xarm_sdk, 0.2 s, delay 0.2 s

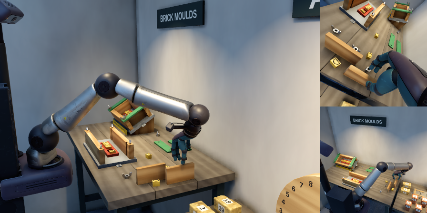R 534 -267 95, 0 0 -100, 5 100 0, 31, tips 15 24 124, 24 69 125, 6 70 125, -10 40 66, -21 39 60. Base. Camera -68 -1269 575, 45 87 -22, 89 -46 -2
arm.set_servo_cartesian([534.3, -267.4, 95.2, 179.9, 0.1, 176.9])
arm.set_gripper_position(274)
arm.move_thumb(15.3, 23.6, 124.2)
arm.move_index(24.2, 69.5, 125.3)
arm.move_middle(6.2, 69.7, 125.2)
arm.move_ring(-9.8, 39.8, 65.8)
arm.move_little(-21.4, 38.6, 60.0)
base.move(0.0, 0.0, 0.0)

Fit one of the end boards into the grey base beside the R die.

arm.set_servo_cartesian([533.7, -265.9, 87.9, 180.0, 0.0, 177.0])
arm.set_gripper_position(248)
arm.move_thumb(15.3, 26.6, 124.2)
arm.move_index(23.2, 68.5, 125.3)
arm.move_middle(6.2, 68.7, 125.2)
arm.move_ring(-9.8, 39.8, 65.7)
arm.move_little(-21.4, 38.6, 59.0)
